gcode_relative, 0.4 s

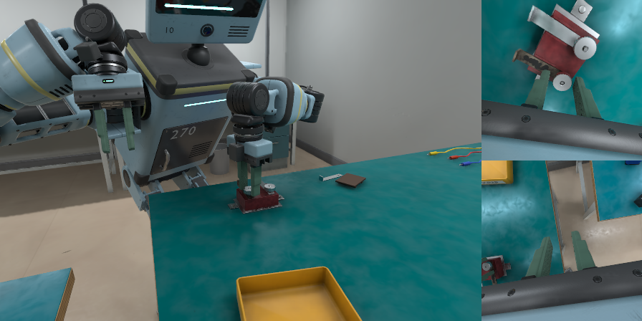R 409 -369 209, 38 -16 -91, -38 -92 0, 30. L 473 -106 57, 0 0 -100, 99 -13 0, 36. Base. Camera 913 -550 348, -68 65 -34, 69 72 -2

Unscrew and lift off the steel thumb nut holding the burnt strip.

T2 G91 G1 X-0.2 Y0.4 Z0.2 A0.0 B0.0 C-23.4 S35.9
